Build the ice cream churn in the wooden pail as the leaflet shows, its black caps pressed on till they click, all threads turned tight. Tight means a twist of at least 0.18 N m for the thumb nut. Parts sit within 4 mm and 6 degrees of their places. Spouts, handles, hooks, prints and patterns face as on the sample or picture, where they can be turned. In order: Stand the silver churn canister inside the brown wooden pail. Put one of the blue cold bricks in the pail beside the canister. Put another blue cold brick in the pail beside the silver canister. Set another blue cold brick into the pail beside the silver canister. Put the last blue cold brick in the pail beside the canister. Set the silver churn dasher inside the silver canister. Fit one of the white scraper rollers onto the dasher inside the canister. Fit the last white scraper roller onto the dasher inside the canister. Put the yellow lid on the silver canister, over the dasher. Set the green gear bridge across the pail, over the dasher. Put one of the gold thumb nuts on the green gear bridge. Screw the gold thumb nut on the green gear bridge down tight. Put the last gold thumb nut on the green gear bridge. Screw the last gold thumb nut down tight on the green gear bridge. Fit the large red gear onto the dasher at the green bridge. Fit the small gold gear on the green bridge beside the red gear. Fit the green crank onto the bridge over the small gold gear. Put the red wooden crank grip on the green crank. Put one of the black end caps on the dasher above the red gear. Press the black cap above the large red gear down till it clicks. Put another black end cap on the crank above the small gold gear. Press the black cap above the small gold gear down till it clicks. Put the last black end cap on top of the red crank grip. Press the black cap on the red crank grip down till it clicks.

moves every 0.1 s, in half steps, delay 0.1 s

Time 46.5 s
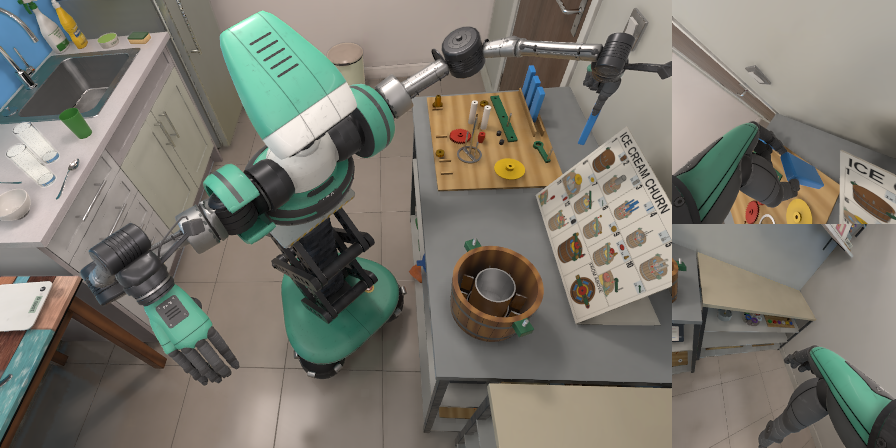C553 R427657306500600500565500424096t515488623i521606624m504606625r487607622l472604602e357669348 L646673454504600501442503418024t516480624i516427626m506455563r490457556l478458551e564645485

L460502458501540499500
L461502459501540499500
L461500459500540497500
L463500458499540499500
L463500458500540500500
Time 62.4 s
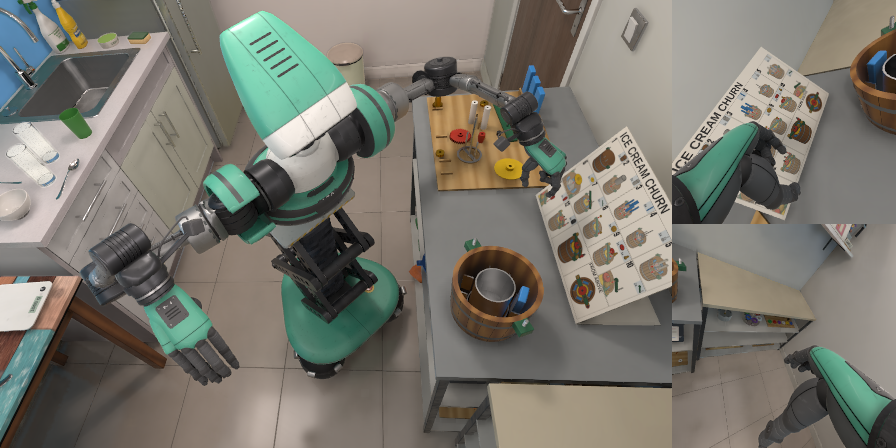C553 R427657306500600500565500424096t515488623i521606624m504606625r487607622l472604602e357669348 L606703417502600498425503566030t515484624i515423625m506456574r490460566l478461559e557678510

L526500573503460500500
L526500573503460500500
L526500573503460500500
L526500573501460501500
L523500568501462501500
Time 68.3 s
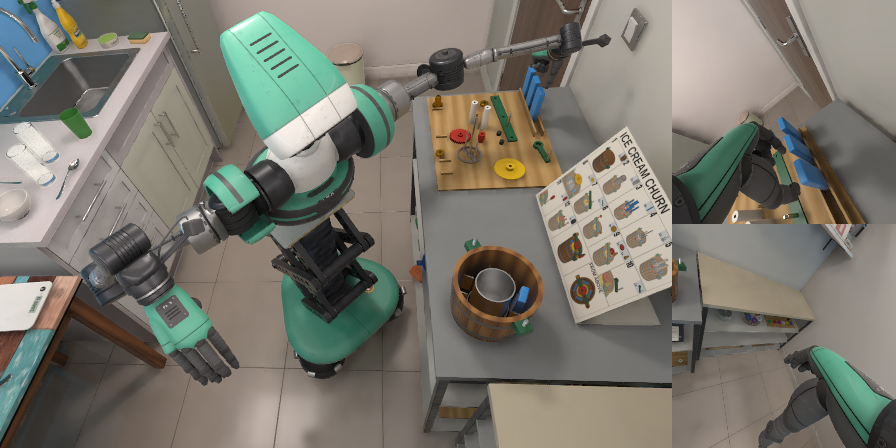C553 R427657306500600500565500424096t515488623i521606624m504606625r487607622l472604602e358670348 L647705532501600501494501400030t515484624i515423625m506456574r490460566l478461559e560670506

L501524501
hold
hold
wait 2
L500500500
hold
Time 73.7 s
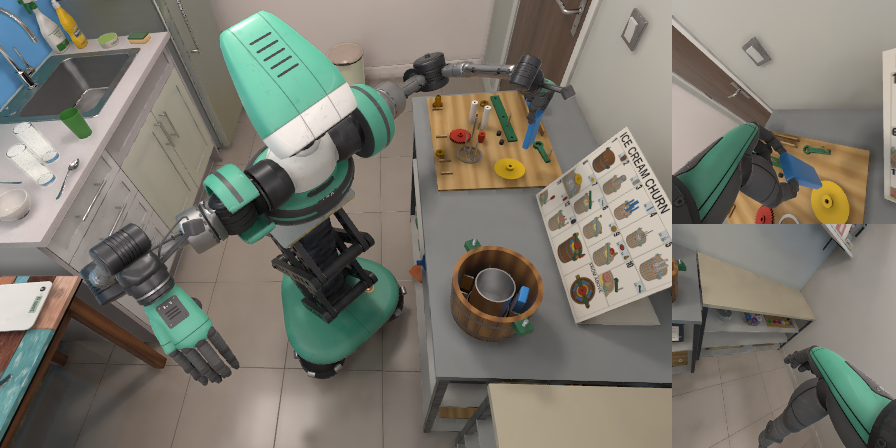C553 R427657306500600500565500424096t515488623i521606624m504606625r487607622l472604602e357669348 L618691469507600503425508434024t515480624i515427625m507455563r490458556l478458551e551677517

L449482395500538500500
L449480395500538500500
L449478395501538499500
L451478396501538499500
L451478396500538500500
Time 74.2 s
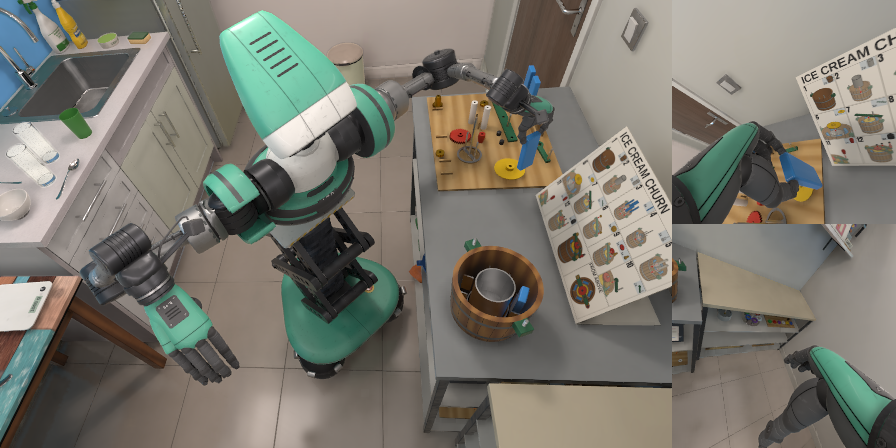C553 R427657306500600500565500424096t515488623i521606624m504606625r487607622l472604602e357669348 L606686443510599502408510461024t515480624i515427625m507455563r490458556l478458551e558671510

L451478396499538499500
L451480396500538497500
L451480399500538497500
L451478399500538497500
L452476397499538499500
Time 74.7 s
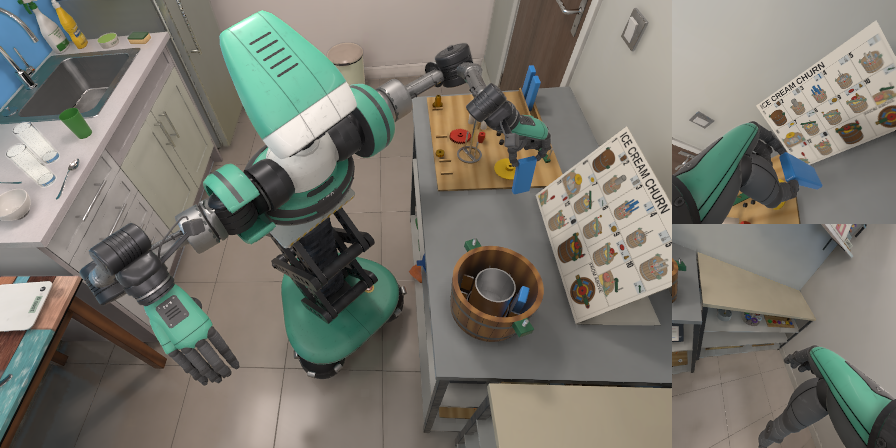C553 R427657306500600500565500424096t515488623i521606624m504606625r487607622l472604602e357669348 L594681417513599500401513493024t515480624i515427625m507455563r490458556l478458551e564662497

L452476397499538499500
L452476397497538497500
L451478399499538496500
L451478399499536496500
L452484397499536499500
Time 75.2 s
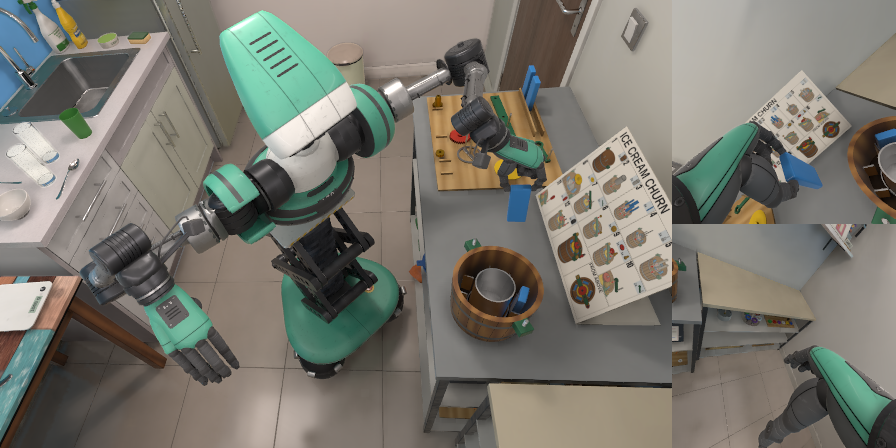C553 R427657306500600500565500424096t515488623i521606624m504606625r487607622l472604602e357669348 L581675391514599496404515525024t515480624i515427625m507455563r490458556l478458551e567651482

L455494403499534499500e501480436
L467528428499526499500e505502455
L481562459499516499500
L494584483499508499500e506514500
L500584497e504512507
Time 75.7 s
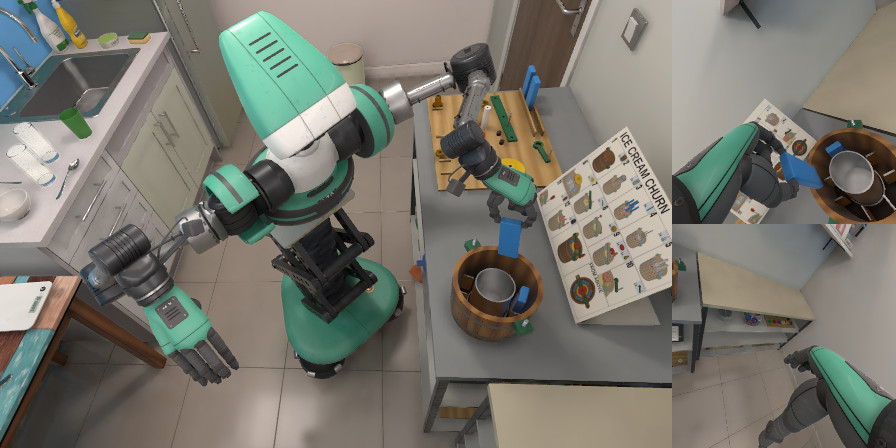C553 R427657306500600500565500424096t515488623i521606624m504606625r487607622l472604602e357669348 L571679370514599493414516548024t515480624i515427625m507455563r490458556l478458551e568647468

L501570501e504512507
L501552501e501504504
L500534500e500500500
L500516500e497492500
hold
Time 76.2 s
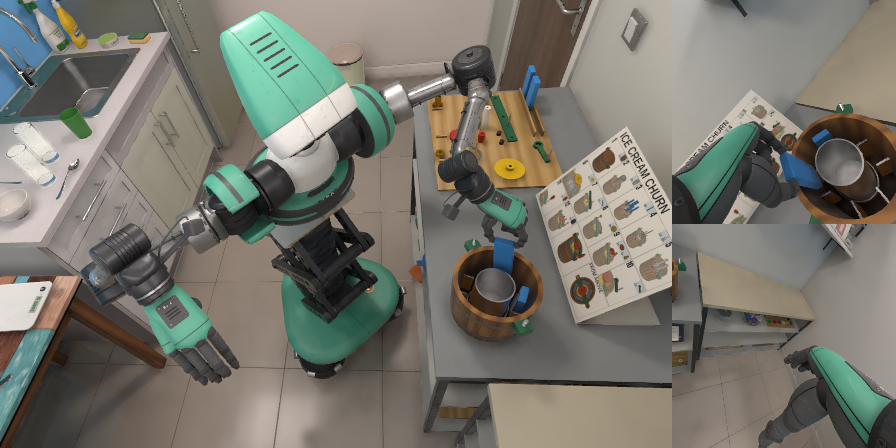C553 R427657306500600500565500424096t515488623i521606624m504606625r487607622l472604602e357669348 L572695370515599492414517549024t515480624i515427625m507455563r490458556l478458551e568649469

hold
hold
hold
hold
L499502501499498501500
L499506501
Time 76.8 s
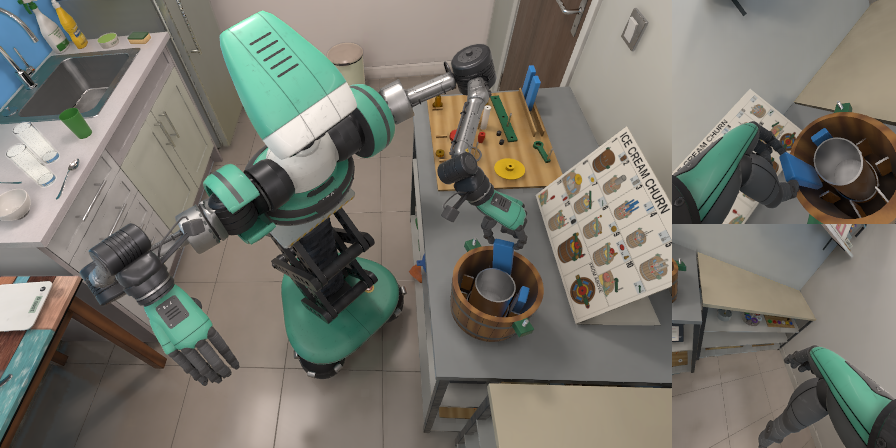C553 R427657306500600500565500424096t515488623i521606624m504606625r487607622l472604602e357669348 L571696370514599492414517549024t515480624i515427625m507455563r490458556l478458551e568648469

L499510501497498503500
L497512500499498501500
L497512500
L497508500
L499502501
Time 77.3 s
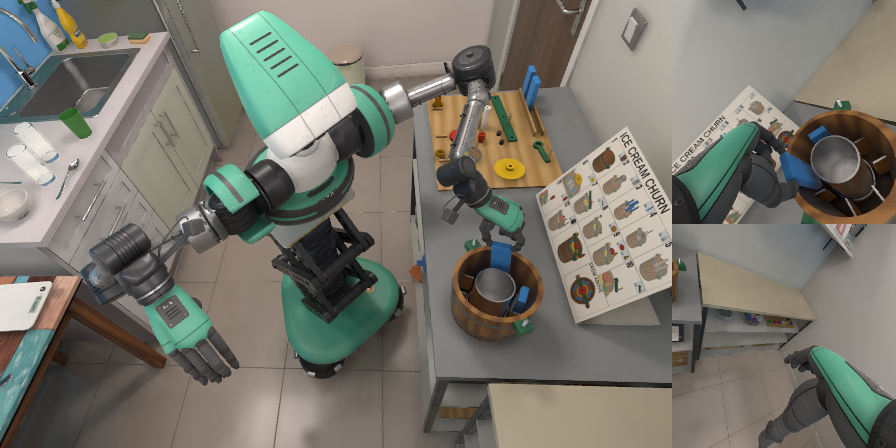C553 R427657306500600500565500424096t515488623i521606624m504606625r487607622l472604602e357669348 L571699370513599491413516547024t515480624i515427625m507455563r490458556l478458551e568649469

L499500501500500503500
L499500501501500504500
L503502500503500506500
L506506497503500506500
L507510496503500506500
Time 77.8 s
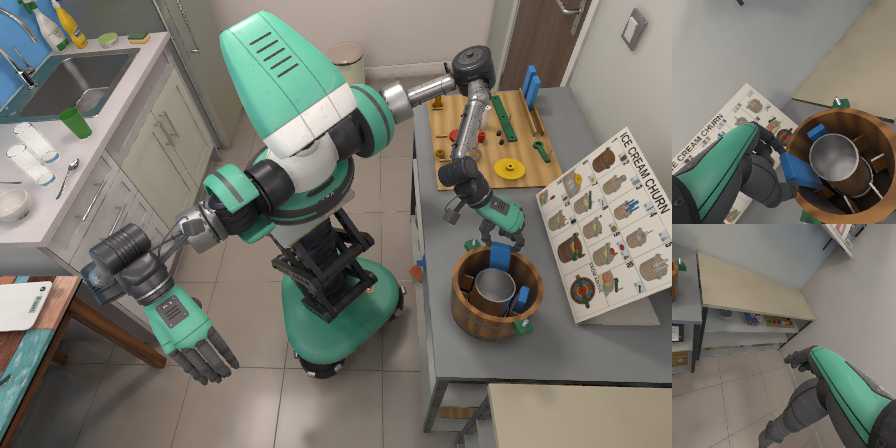C553 R427657306500600500565500424096t515488623i521606624m504606625r487607622l472604602e357669348 L571700370510599492413513547024t515480624i515427625m507455563r490458556l478458551e569649469

L507510496503500506500
L506508497503500506500
hold
L501500499501500501500
L500498500
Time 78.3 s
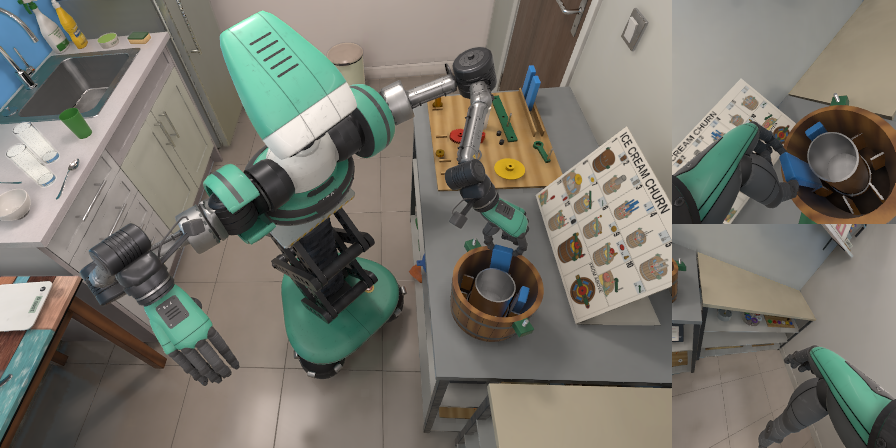C553 R427657306500600500565500424096t515488623i521606624m504606625r487607622l472604602e357669348 L572702369507600494412509547024t514480624i515427625m507455563r490458556l478458551e569650468

hold
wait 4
L500498503
hold
hold
hold
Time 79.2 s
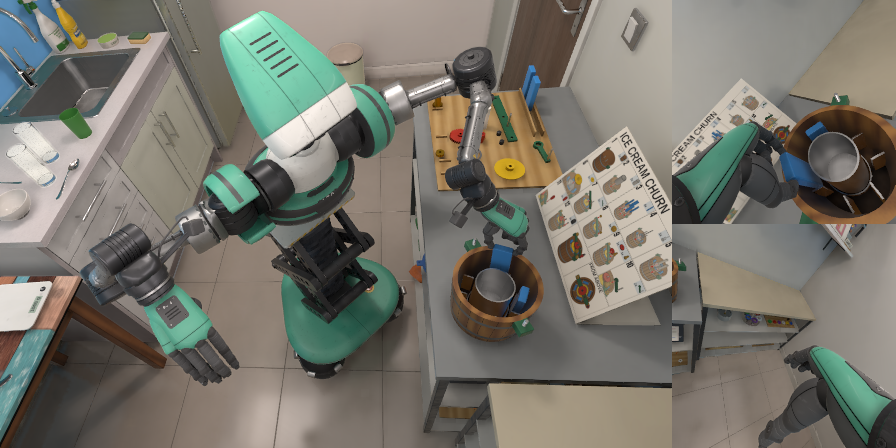C553 R427657306500600500565500424096t515488623i521606624m504606625r487607622l472604602e357669348 L572701369507600494412509547024t514480624i515427625m507455563r490458556l478458551e569650468

L501504499501500501500
L503508497501500504500
L508514494504500507500
L511520494506500508500
L511528494506500508500e498494490
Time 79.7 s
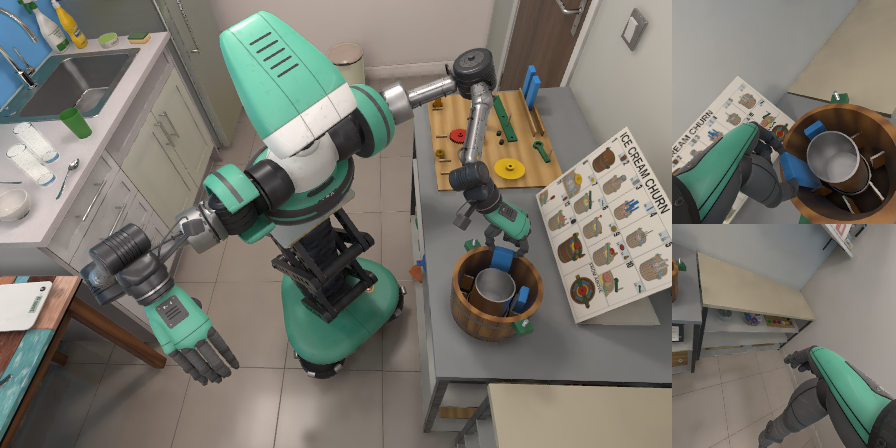C553 R427657306500600500565500424096t515488623i521606624m504606625r487607622l472604602e357669348 L573704369503600496412505548024t514480624i515427625m507455563r490458556l478458551e569650467

L507536496503500506500e499494493
L504538499501500504500
L500538500
L500530500
L500522500e499498493
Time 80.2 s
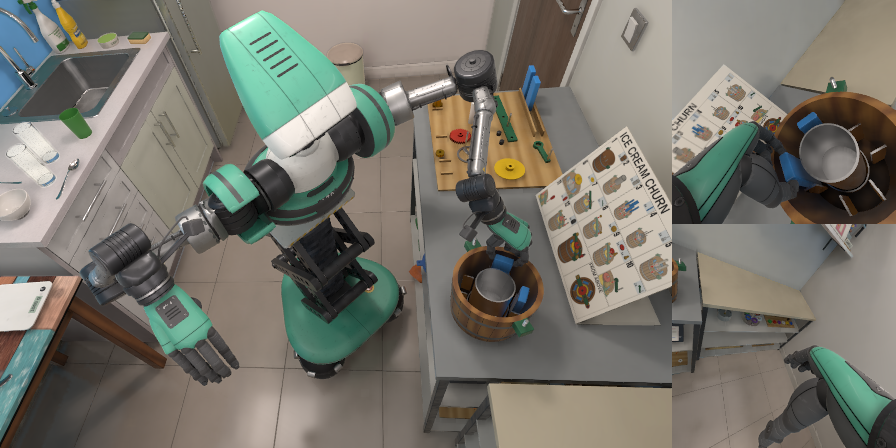C553 R427657306500600500565500424096t515488623i521606624m504606625r487607622l472604602e357669348 L575713368499600499412500548024t514480624i515427625m507455563r490458556l478458551e569650465

L500514500e496488496
L500508500e497490500
L500504500e499496499
Le499496499
hold
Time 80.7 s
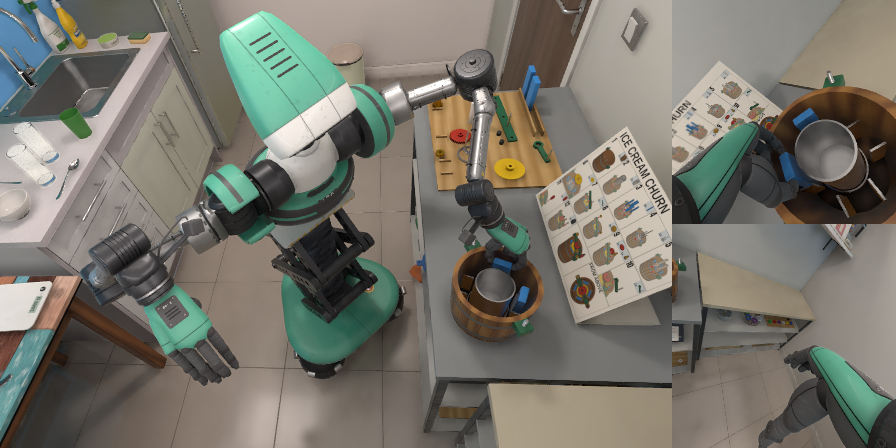C553 R427657306500600500565500424096t515488623i521606624m504606625r487607622l472604602e357669348 L575716368499600499412500548024t514480624i515427625m507455563r490458556l478458551e569649464

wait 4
Lt501493499i501507499
Lt499500500i500501500
Lt500501500i500499500
Lt500501500i500498500
Lt500502500i500498500
Li500498500
hold
Lt501501500m500501505r500501502l500501503
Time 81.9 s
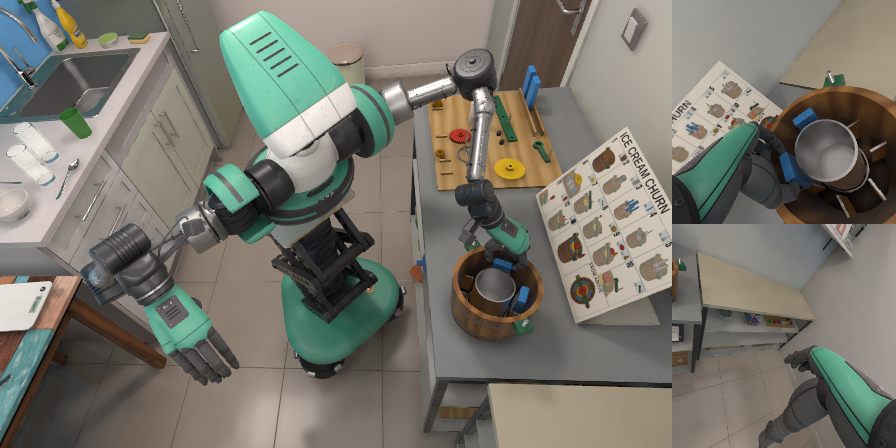C553 R427657306500600500565500424096t515488623i521606624m504606625r487607622l472604602e357669348 L575716368499600499412500548029t514483624i515424625m507455563r490458556l478458551e568649464

Lm500502507r500501506
Lm500501509r500500505l501503504
L499492501r500500503l501501505
L499480501m500499504r500500502
L500470500r500500502
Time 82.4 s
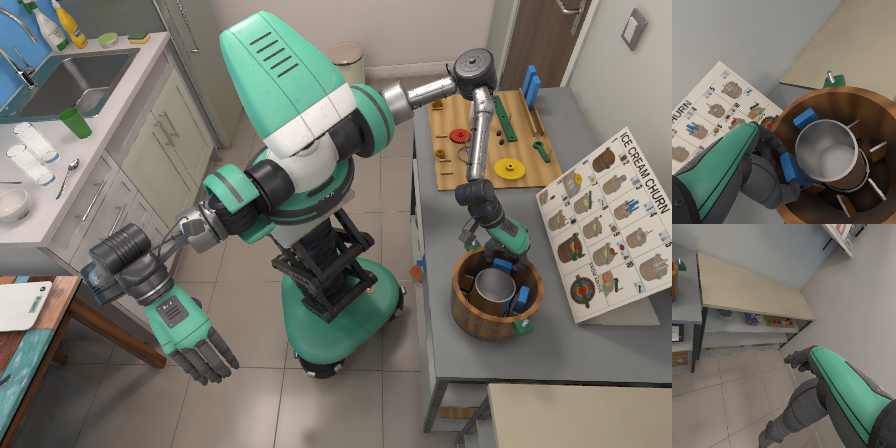C553 R427657306500600500565500424096t515488623i521606624m504606625r487607622l472604602e357669348 L575715368499600498412500548029t515484624i515423625m507457572r490459562l479461557e568648464

L500468500m500500502r500500502l500500502
L500476500r500500502
Lr500500502
L500496500
Lr500501501
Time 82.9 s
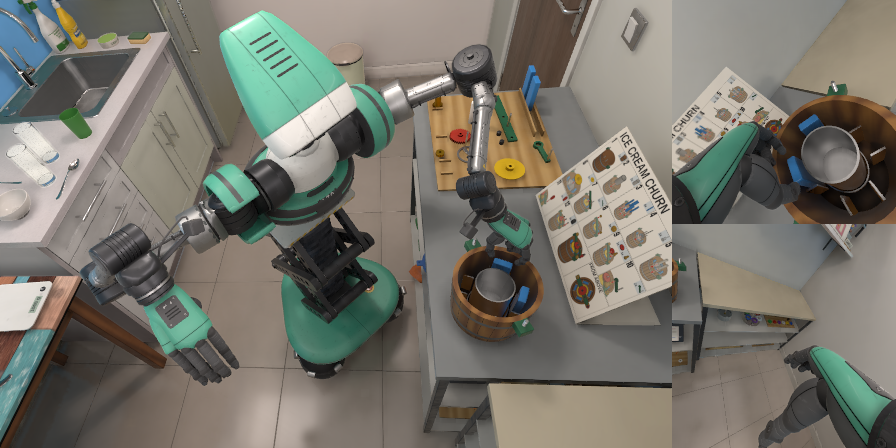C553 R427657306500600500565500424096t515488623i521606624m504606625r487607622l472604602e357669348 L575710368499600499412500548029t515484624i515423625m507457574r490459565l478461559e568646465

hold
R499498501 L500498500
R499488501e494482509 L499486501499500499500e489468500
R497468503499500499500e487458519 L497466500e475428497
R496450504e486438520 L497446500e465402496
R496444504e490436513 L497442503e465404496
R499450501e493438510 L500450503500500500500e470418496
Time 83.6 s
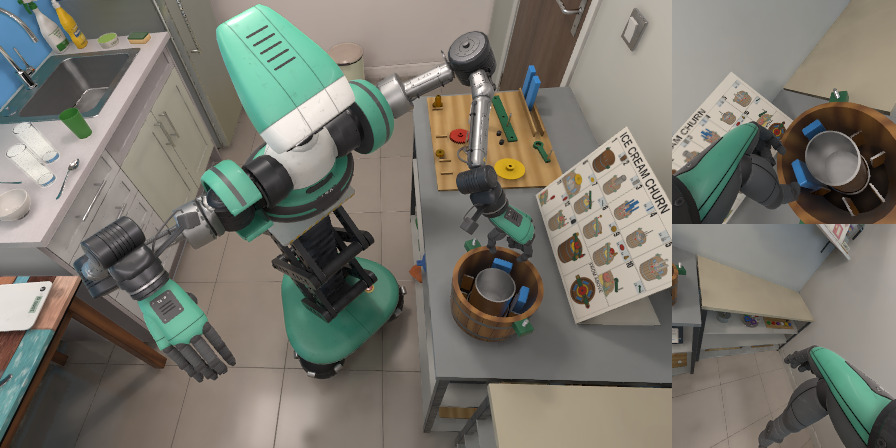C553 R426651307500600499565499424096t515488623i521606624m504606625r487607622l472604602e356663351 L574703368500600498412501548029t515484624i515423625m507457574r490460566l478461559e564635465

R503458497e490442513 L500462500e476430493
R504468496e486440520 L503470497e479436490
R504480496501500501500e481440529 Le483446486
R501494499e485460524
L499504501501500501500
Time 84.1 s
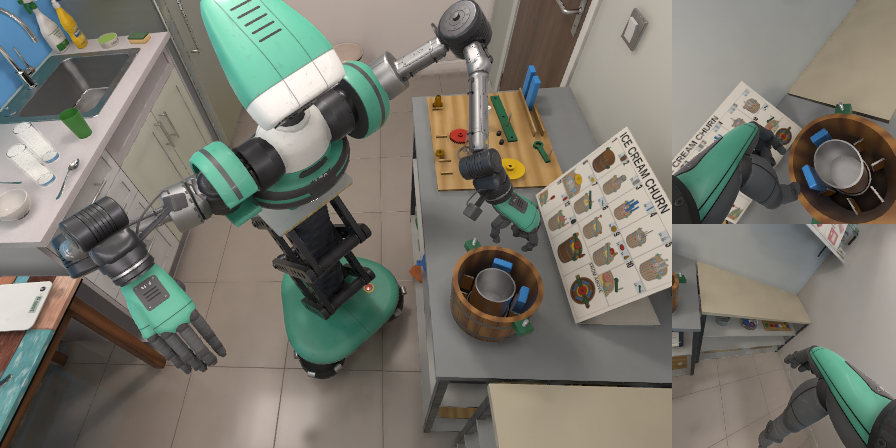C553 R427641306500600500565500424096t515488623i521606624m504606625r487607622l472604602e353647354 L575694368500600498412501548029t515484624i515423625m507457574r490460566l478461559e557617463

hold
hold
L501496499
hold
B495505500
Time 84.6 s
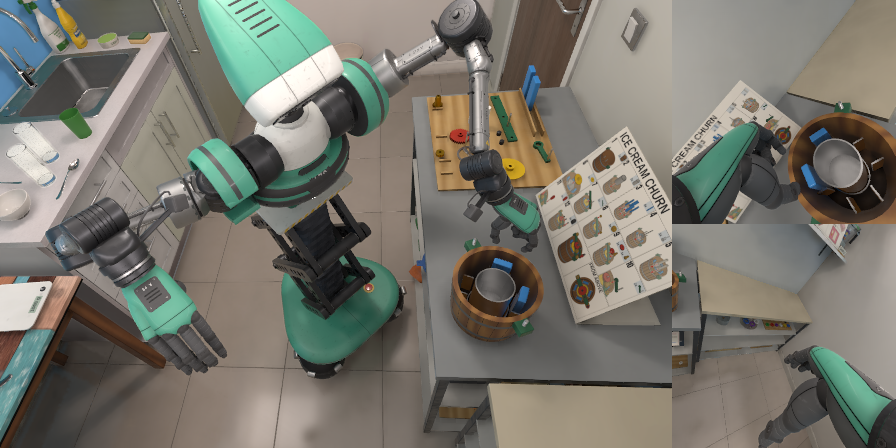C553 R427642306500600500565500424096t515488623i521606624m504606625r487607622l472604602e352646356 L575694368499600499412500548029t515484624i515423625m507457574r490460566l478461559e557616462

B487512501
B478521501
B471528501
B465533501
B463535502
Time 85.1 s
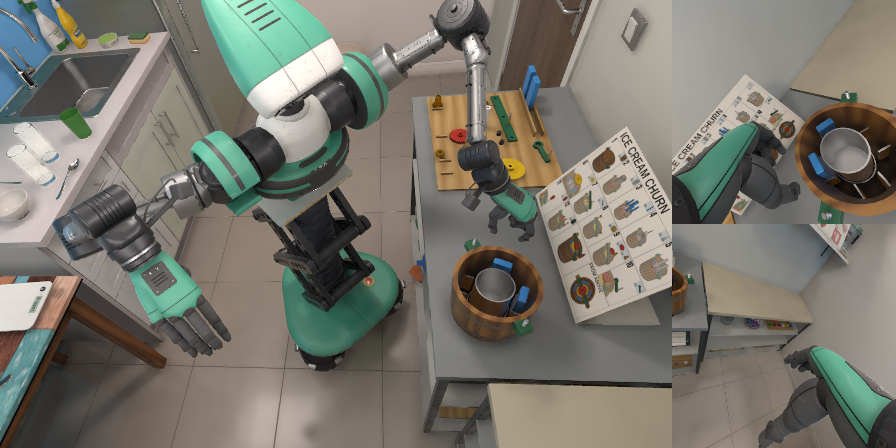C553 R428642315500600500566500425096t515488623i521606624m504606625r487607622l472604602e353646366 L575694378500600499412500547029t515484624i515423625m507457574r490460566l478461559e558616472

B465533502
B470528502
B477521501
B486513501
hold
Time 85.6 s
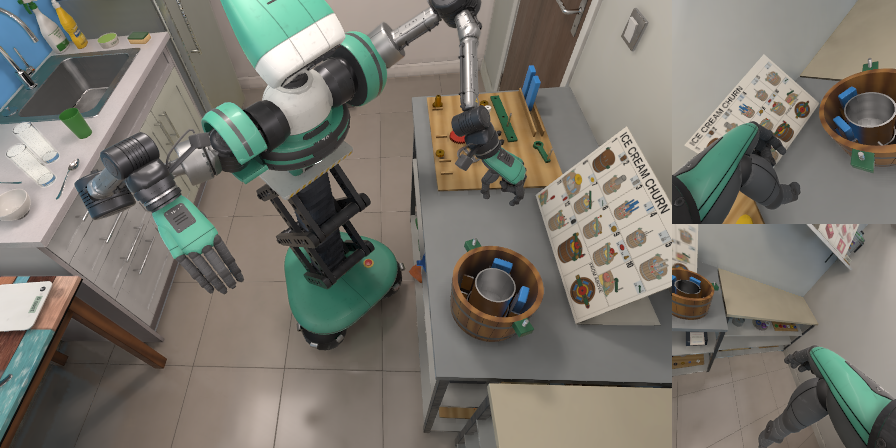C553 R429641340500600499566500425096t515488623i521606624m504606625r487607622l472604602e354646387 L577694402499600498412500547029t515484624i515423625m507457574r490460566l478461559e558616495

hold
hold
hold
hold
hold
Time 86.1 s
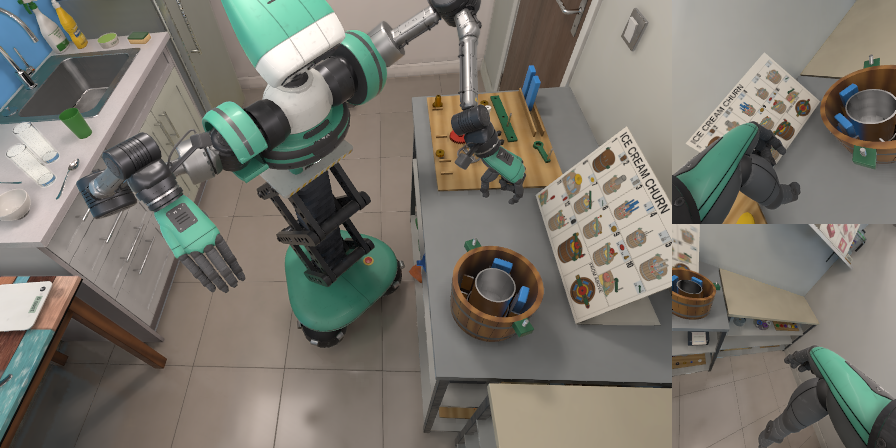C553 R429642339500600500566500425096t515488623i521606624m504606625r487607622l472604602e354646389 L577694403500600499412500547029t515484624i515423625m507457574r490460566l478461559e558616497

hold
hold
hold
B501499503
B507495515
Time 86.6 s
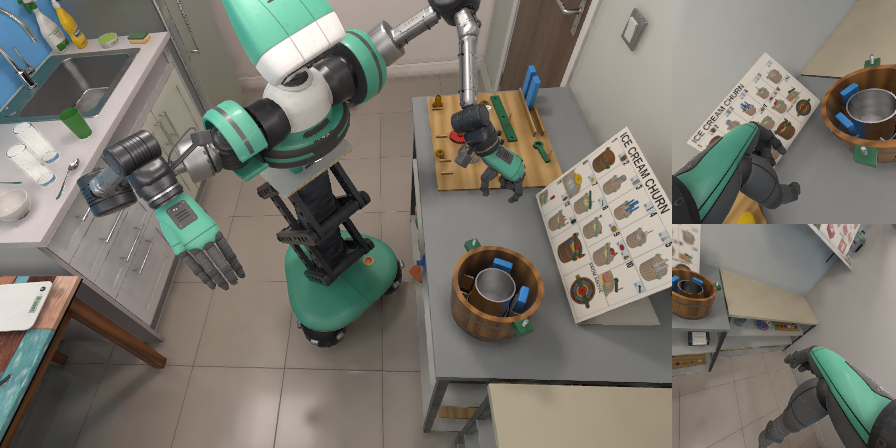C553 R429642340500600500566500425096t515488623i521606624m504606625r487607622l472604602e354646389 L577694403500600498412500547029t515484624i515423625m507457574r490460566l478461559e558616497

B515490534
B523485552
B528483562
B530482563
B527483557
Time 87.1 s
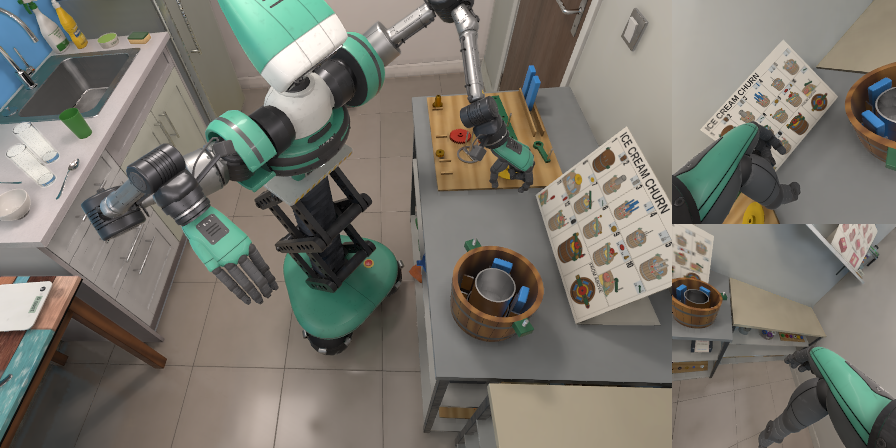C553 R447641330500600500575500434096t515488623i521606624m504606625r487607622l472604602e367646369 L586694411500600498406501535029t515484624i515423625m507457574r490460566l478461559e556616501

B519487543
B510494524
hold
hold
hold
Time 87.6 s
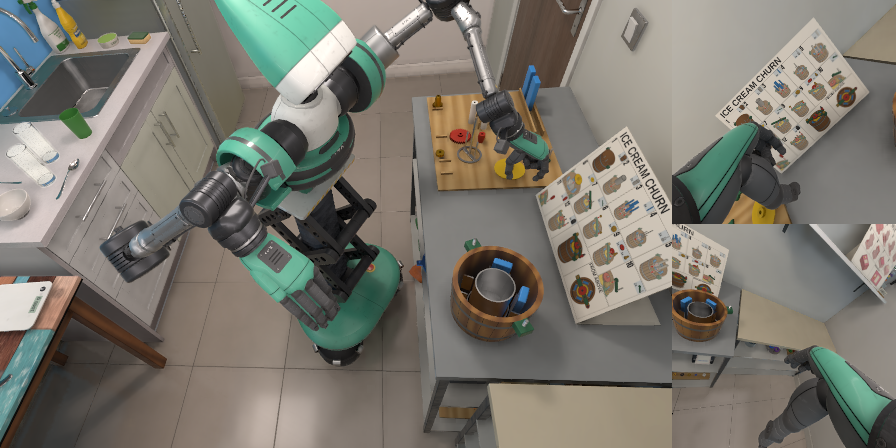C553 R468642320500600500583500444096t515488623i521606624m504606625r487607622l472604602e384646349 L595694418500600499403500523029t515484624i515423625m507457574r490460566l478461559e554616505

hold
hold
hold
hold
hold
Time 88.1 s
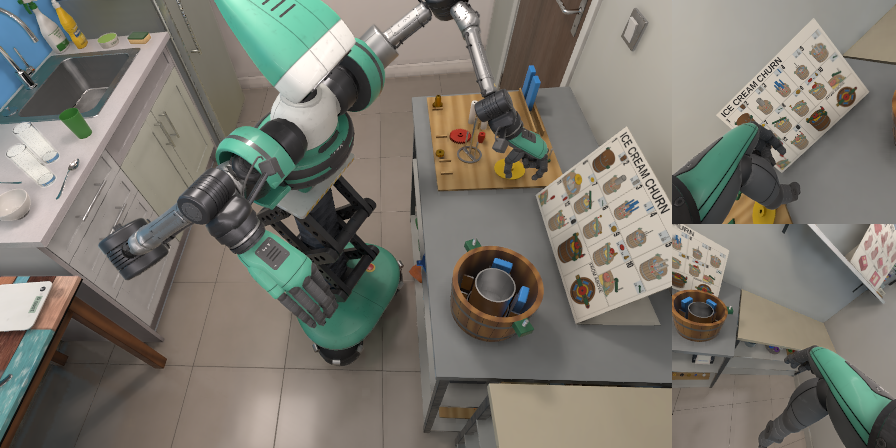C553 R468642321500600500583500444096t515488623i521606624m504606625r487607622l472604602e383646350 L595694418500600498403500523029t515484624i515423625m507457574r490460566l478461559e554616505

L504500516500494500500e506512511
L513502530500488500500i500499500e512526528
L523506556500478500500e515542551
L533506580500470500500e508538558
L541508599500462500500
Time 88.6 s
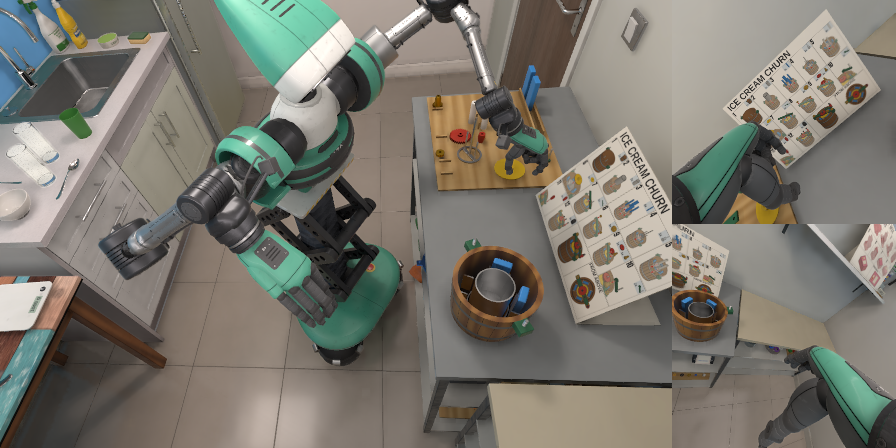C553 R468642321500600500583500444096t515488623i521606624m504606625r487607622l472604602e383646350 L597694424500600498401500516029t515484624i515423625m507457574r490460566l478461559e555621510

L542506603500460500500
L542508603500460500500
L541508601501460499500
L542508603503460500500
L542506603503458500500
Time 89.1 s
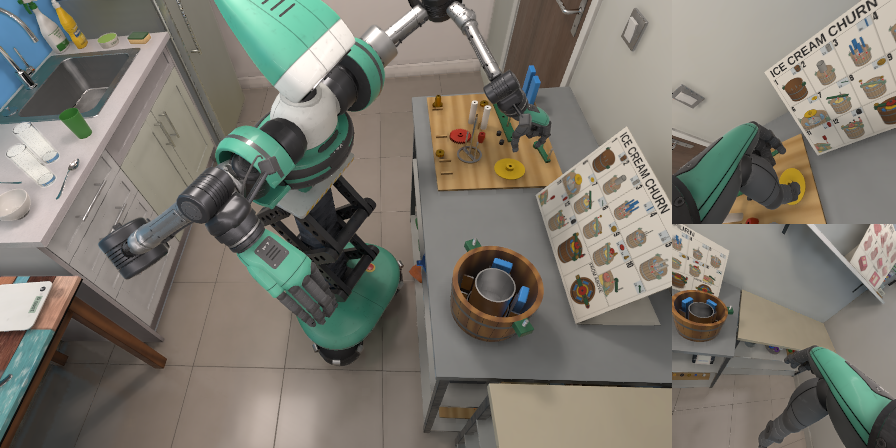C553 R468641321500600500583500444096t515488623i521606624m504606625r487607622l472604602e383645350 L607697449501600498402500482029t515484624i515422625m507457574r490460566l478461559e554627525

L544508604500458500500
L542508603501460499500
L542508603503460500500
L544508601503460500500
L544508601500460500500
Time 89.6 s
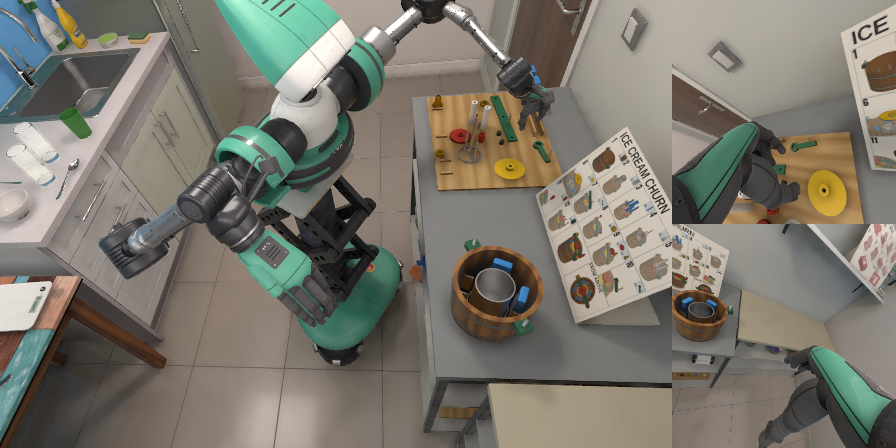C553 R468641321500600500583500444096t515488623i521606624m504606625r487607622l472604602e383645350 L618698475501600499414501449029t515484624i515422625m507457574r490460566l478461559e550632534

L542508603500460500500
L542508603501458499500
L542508603503458500500
L542510603503460500500
L542508603501460501500
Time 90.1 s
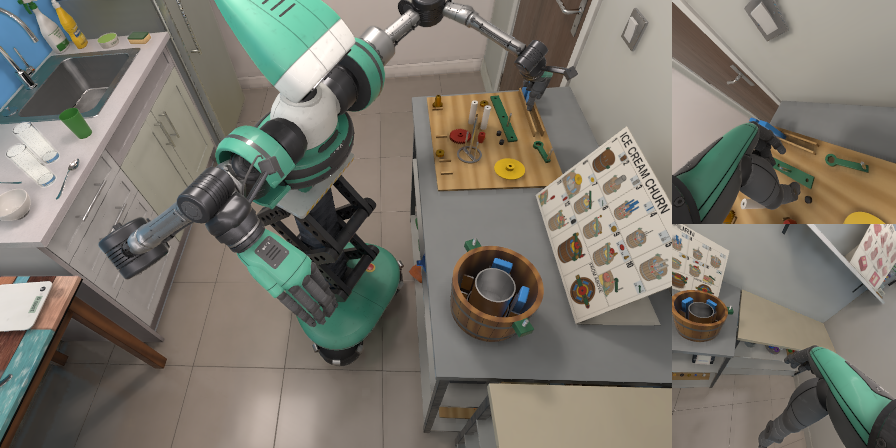C553 R468641321500600500583500444096t515488623i521606624m504606625r487607622l472604602e383645350 L629700501501600499437500422029t515484624i515422625m507457574r490460566l478461559e549637538

L542508603500460500500
L544508601501460499500
L542510603501460499500
L542510600501460499500
L539514597501462499500
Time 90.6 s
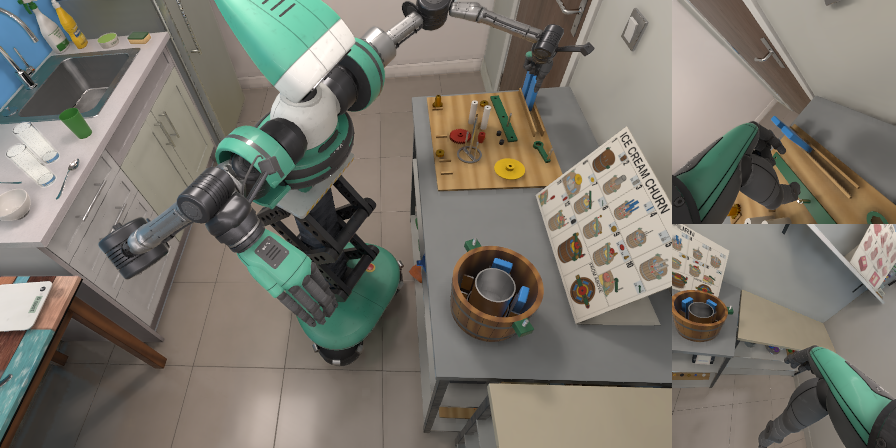C553 R468641321500600500583500444096t515488623i521606624m504606625r487607622l472604602e383645350 L640703527501600500467500405029t515484624i515422625m507457574r490460566l478461559e552638535

L536516589503464500500
L528522569503472500500
L520522545501482499500
L510518524
L504510510500496500500
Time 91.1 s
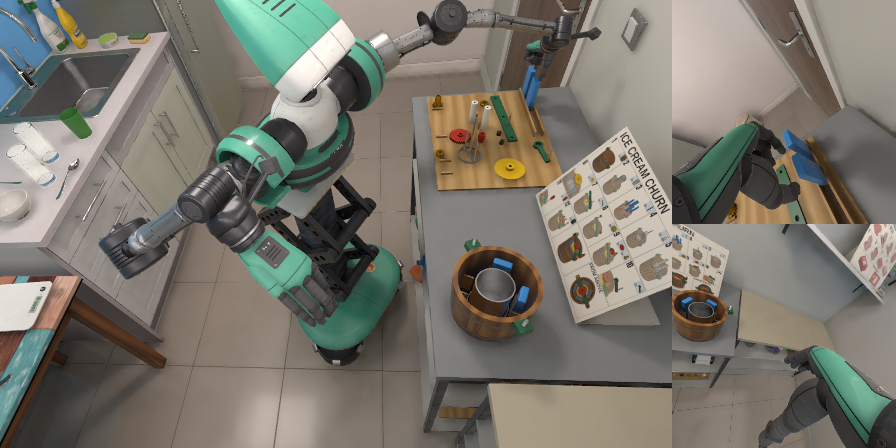C553 R468641321500600500583500444096t515488623i521606624m504606625r487607622l472604602e383645350 L648708546501600501493501400029t515484624i515422625m507457574r490460566l478461559e560645522

L500504503500498500500
hold
L500500500
hold
hold
L500504497500502500500
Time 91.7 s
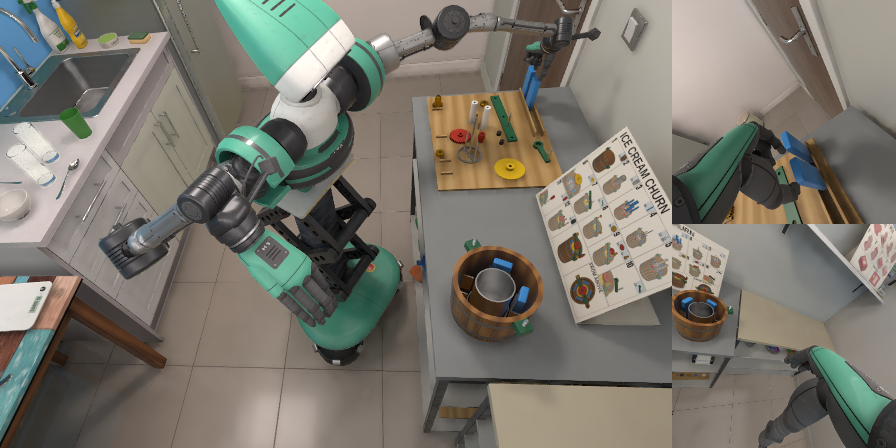C553 R468641321500600500583500444096t515488623i521606624m504606625r487607622l472604602e383645350 L648709548501600501495501400029t515484624i515422625m507457574r490460566l478461559e561647521

L500508497
L500514497501504499500
L501518499
L501522499
L500520500
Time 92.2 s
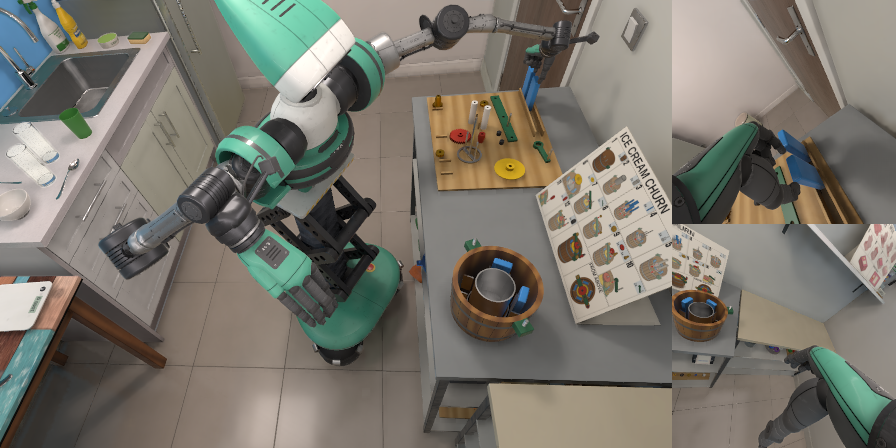C553 R468642321500600500583500444096t515488623i521606624m504606625r487607622l472604602e383645350 L648712547502600501493501400029t515484624i515422625m507457574r490460566l478461559e561648521

L500516500
L500512500
L500508500
hold
L500500500
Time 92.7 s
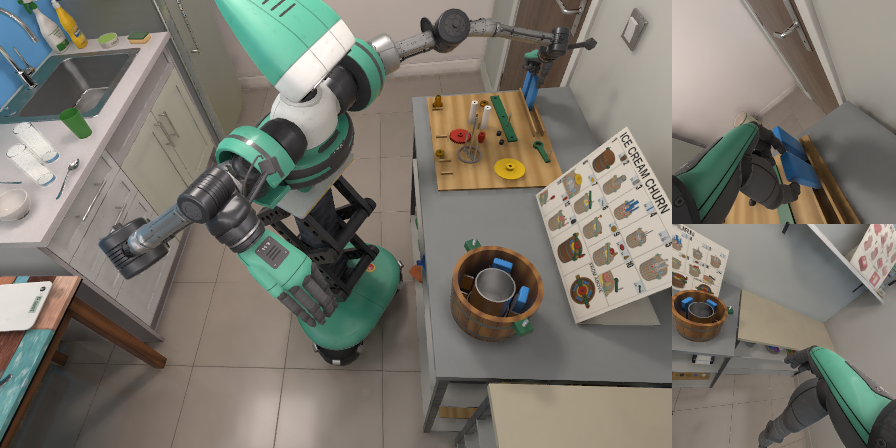C553 R468641321500600500583500444096t515488623i521606624m504606625r487607622l472604602e383645350 L648716547502600501493501400029t515484624i515422625m507457574r490460566l478461559e562650521

Lt500497500i500502500
Lt500495500i500505500
Lt500495500
Lt500495500i500505500
Lt500497500i501503500
Lt500493499i501508499m500500498r500500498l501500498
Lt501488498i502512498m500500497r500500497
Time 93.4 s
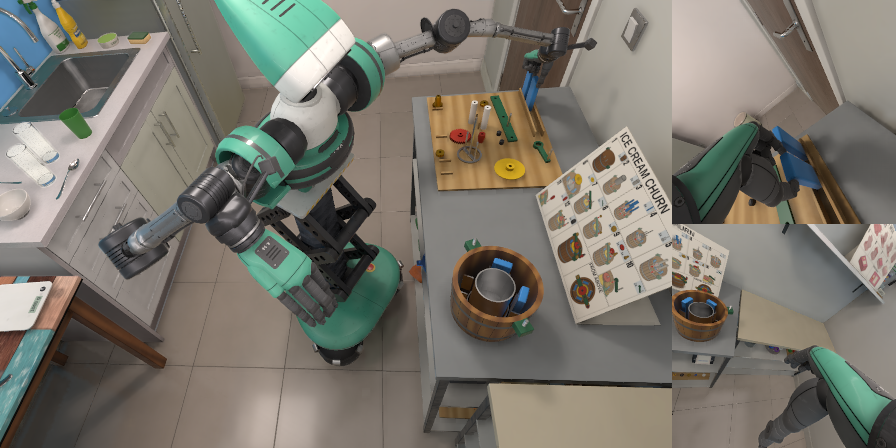C553 R468641321500600500583500444096t515488623i521606624m504606625r487607622l472604602e383645350 L649716547502600501493501400024t515480625i515425626m507457574r490460566l478461559e562650521

Lt501487497i501513497m500500497l501500497
Lt501486497i501514497m500500497r500500497
Lm500500497r500500497l501500498
Lm500500497l500500498
Lm500500497r500500497l500500498
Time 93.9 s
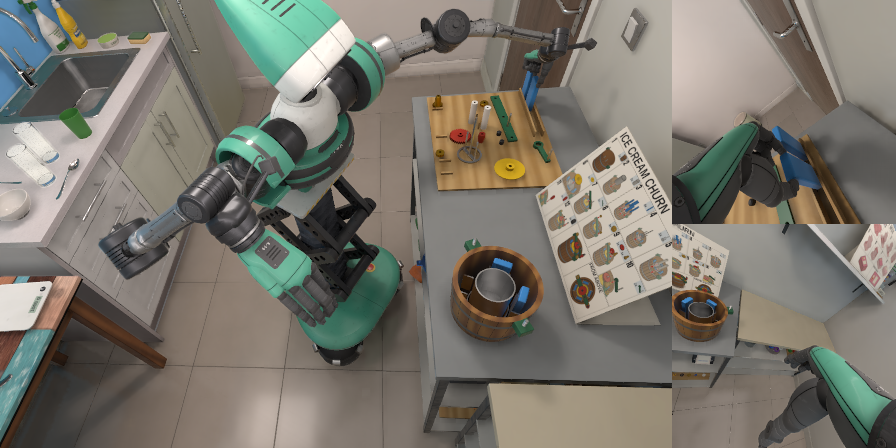C553 R468641321500600500583500444096t515488623i521606624m504606625r487607622l472604602e383645350 L649716547502600501493501400023t515479624i515426625m507456569r490460561l479461556e562650521

hold
Lm500500497r500499497l500499498
hold
Lm500500497r500499498l500499498
L500492500
L500478500
L496454499m500499499r500499499l500499499
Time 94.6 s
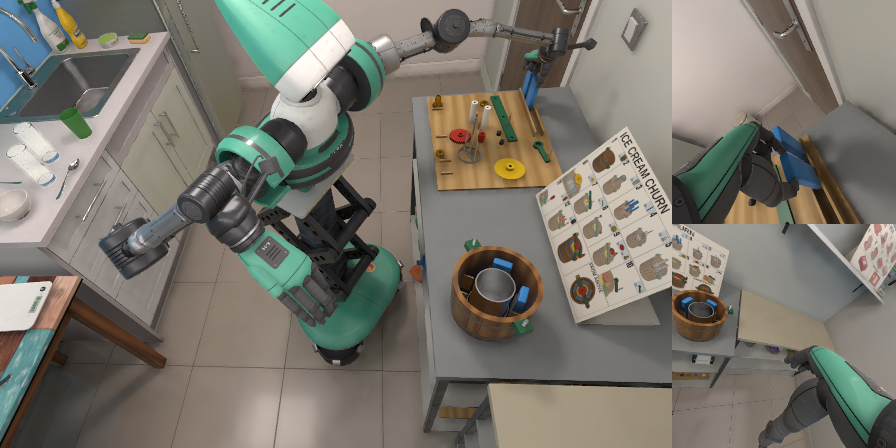C553 R468641321500600500583500444096t515488623i521606624m504606625r487607622l472604602e383645350 L649716547502600501493501400023t515479624i515426625m507456564r490459557l478459552e562650521

L491426497
L474410492e472438537
L450410482r499498499
L422424477
L404444473
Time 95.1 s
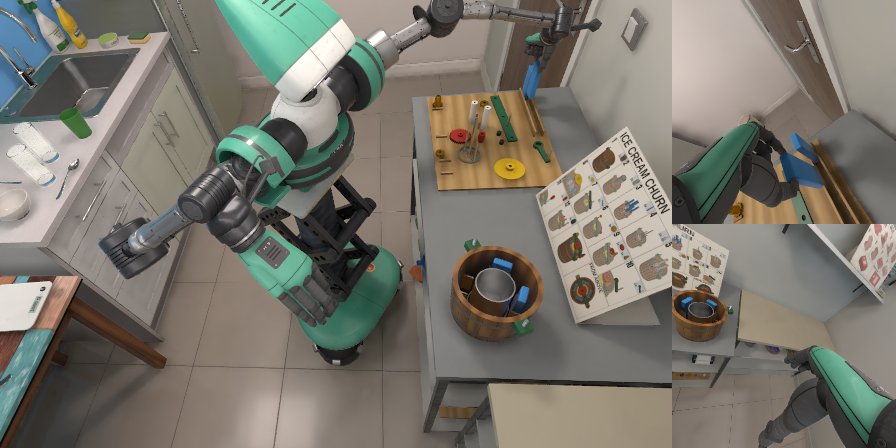C553 R468641321500600500583500444096t515488623i521606624m504606625r487607622l472604602e383645350 L644699545502600501493502400023t515479624i515426625m507456563r490458556l478458551e556638528

L398460470
L402472469
L415482473
L439498477e474572538
L460512483e485536519
